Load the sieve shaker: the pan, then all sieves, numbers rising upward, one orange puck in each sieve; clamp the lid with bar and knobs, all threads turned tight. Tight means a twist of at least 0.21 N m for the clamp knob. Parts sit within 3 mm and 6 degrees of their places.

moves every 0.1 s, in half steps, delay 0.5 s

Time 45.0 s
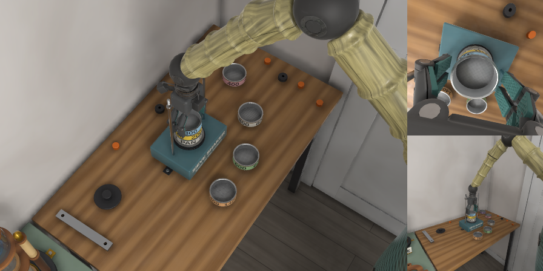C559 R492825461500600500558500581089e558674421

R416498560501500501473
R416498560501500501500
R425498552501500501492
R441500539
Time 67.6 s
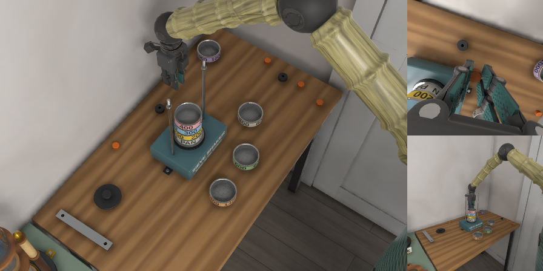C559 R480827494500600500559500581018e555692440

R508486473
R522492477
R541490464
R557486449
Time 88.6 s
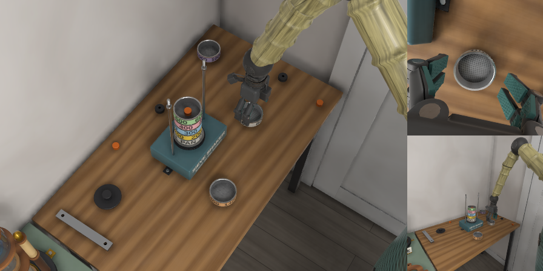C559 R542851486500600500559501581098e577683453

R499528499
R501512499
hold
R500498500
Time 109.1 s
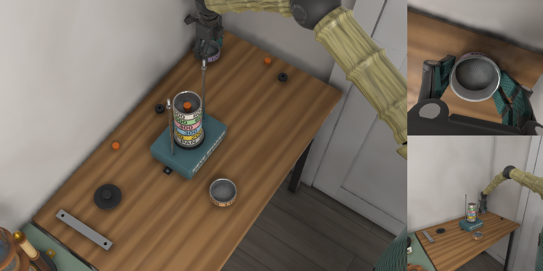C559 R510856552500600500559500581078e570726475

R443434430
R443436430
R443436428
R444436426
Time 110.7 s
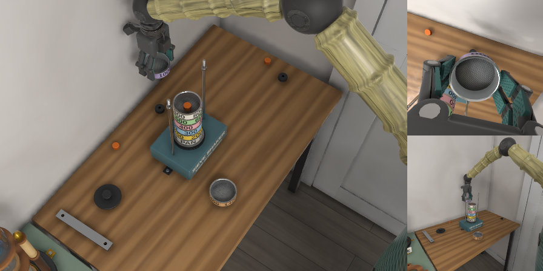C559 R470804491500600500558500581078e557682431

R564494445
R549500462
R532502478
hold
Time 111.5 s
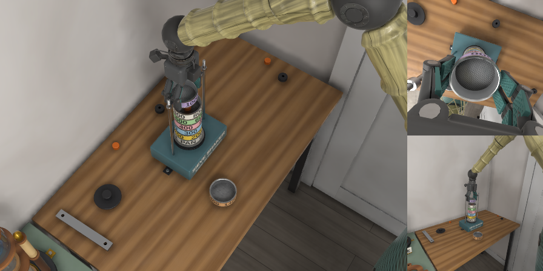C559 R492795461500600500558500581078e572660414

hold
R500500500
hold
hold
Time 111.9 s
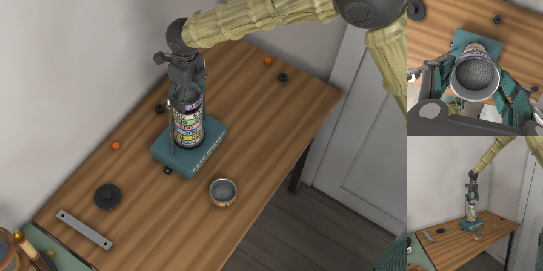C559 R493796460500600500558500581078e572660414

hold
R500508500
R500518500
R500522500
R499516499
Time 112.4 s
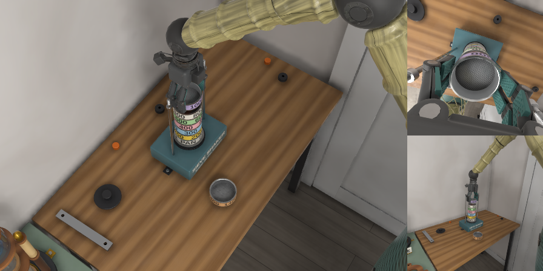C559 R493796460500600500558500581078e572660414

R500510497501502501500
R501506499
R501502499500500500500
hold
hold
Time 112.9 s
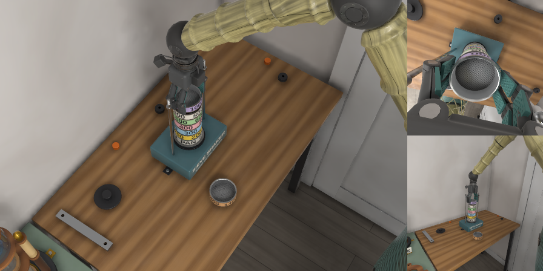C559 R493799461500600500558500581078e570661415

R500502500500500500511
hold
hold
hold
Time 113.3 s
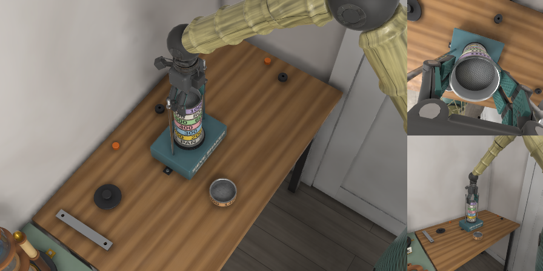C559 R493801460500600500559500581078e570662415

R500490497
R499476499
R496468501
R490470507
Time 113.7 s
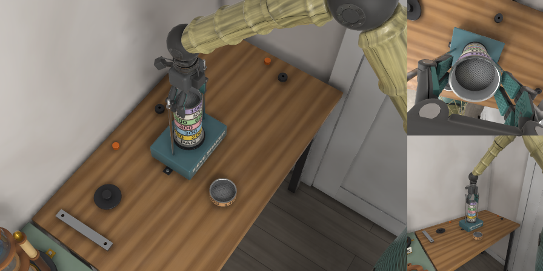C559 R493801461500600500559500581089e569662415

R473478520500500500492
R451486535
R432494548500502500471
R419502552500504500500
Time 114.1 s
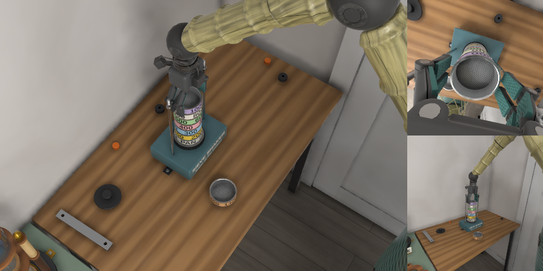C559 R493798460500600500559500581089e571660414

R414508551501514501472
R412516547501530501500
R418526533501542501490
R427536516501548501500
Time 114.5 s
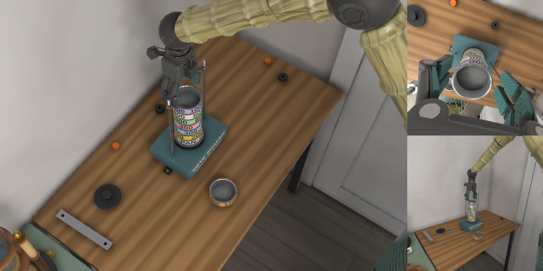C559 R485793466500600500559500581078e567665418

R442546497501552501500
R455558479501556501500
R463570461501562501500
R469578450501570501500
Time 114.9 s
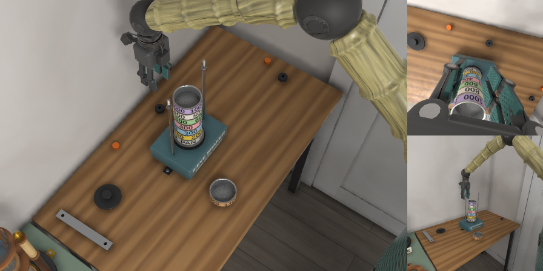C559 R467796477501600500571500570039e552680421

R467584448501572501500
R463586455501572501500
R456588462500572503500
R453590470500572503500
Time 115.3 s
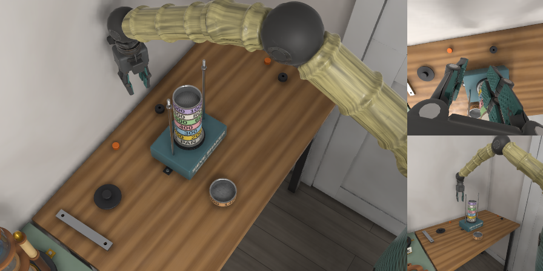C559 R456805476501600500591499542038e543689417

R453588476501560501500
R457584480501544501500
R468572489501526501500
R480552494500510503500
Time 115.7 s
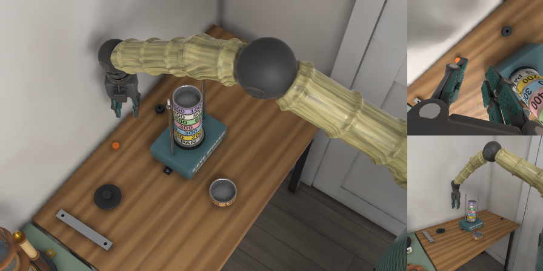C559 R447826465501600500599499484038e528706404

R492530497
R499510499501500501500
hold
R501498499500500500500
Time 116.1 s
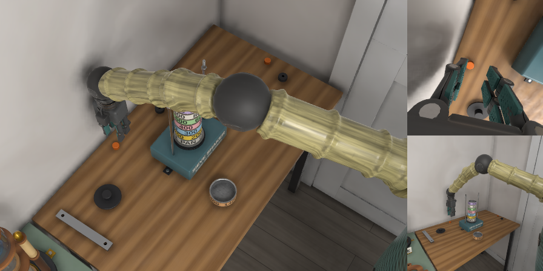C559 R438844460501600500584499446038e520725401

R500500500
R500500500
R500512500
R501536501
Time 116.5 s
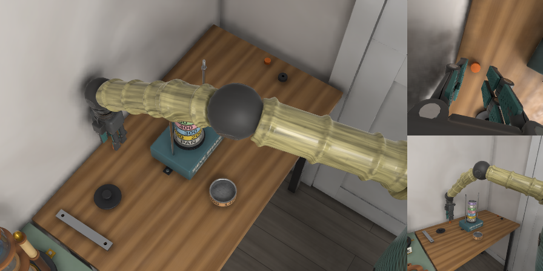C559 R436850460500600500583500444038e519728401

R501550501500500500497
R501546501
R500526500
hold
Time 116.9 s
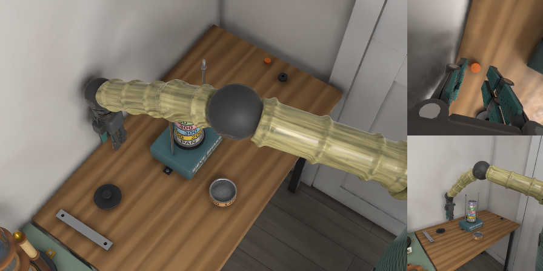C559 R436851460500600500583500444038e519728401

hold
R500498500500500500477
hold
hold
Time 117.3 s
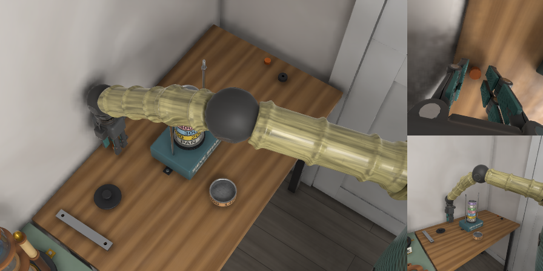C559 R436860460500600500583500444035e518735403

hold
R501496499
R503482500500500500492
R508464500
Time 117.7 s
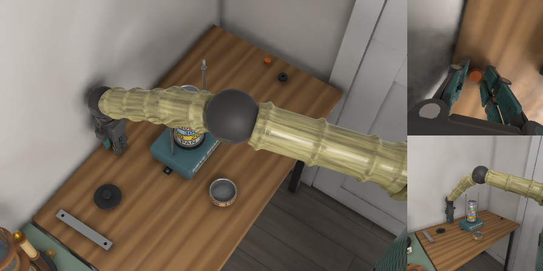C559 R436860460500600500583500444019e518735403

R518440502500498500500
R528428504500492500500
R531428504499482499500
R528438504500474497500
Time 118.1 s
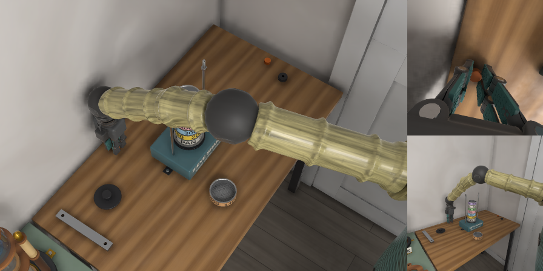C559 R436859460500600500583500444019e518733403

R524448505500468497500
R523454503499466499500
R520458503500464500500
R520460503500464500500
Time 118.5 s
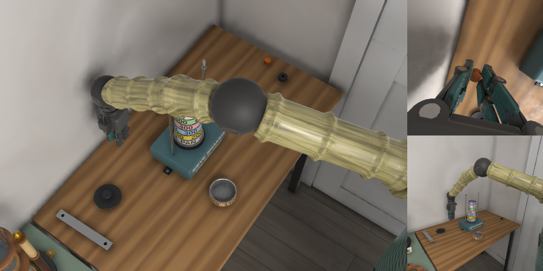C559 R441845461499600500586501450018e522719402

R518460502499464499500
R520460503499464499500
R520460503500462500500
R520460501500462500500
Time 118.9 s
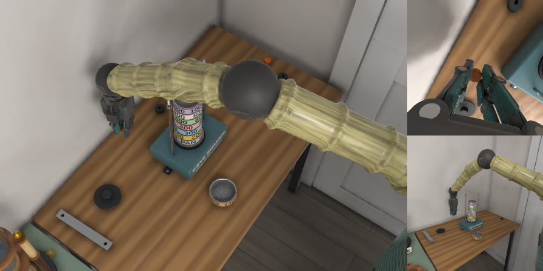C559 R446835462500600500596500473018e527709403

R520458503501464499500
R520460503501464499500
R520460503500464500500
R521462502499464499500
